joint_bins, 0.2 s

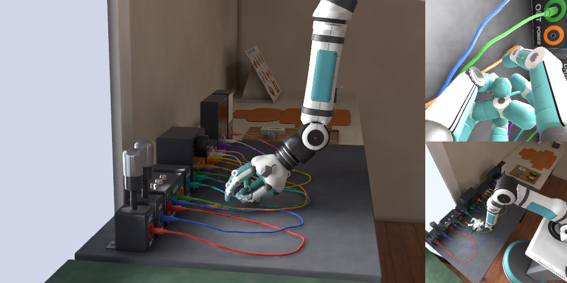R joints -19 66 107 10 -41 71, 647 169 22, 73 12 -67, 36 -90 23, 21, tips 0 12 127, 25 -8 147, 16 21 146, 14 -10 106, 23 7 83. Torso joints 812. Base. Camera 407 1730 519, 18 -96 -21, -98 -19 0

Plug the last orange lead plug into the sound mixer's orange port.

130 119 125 131 148 123 56 128 128 128 128 128 128 128 128 128 128 128 128 128 127 127 128 128 128 128
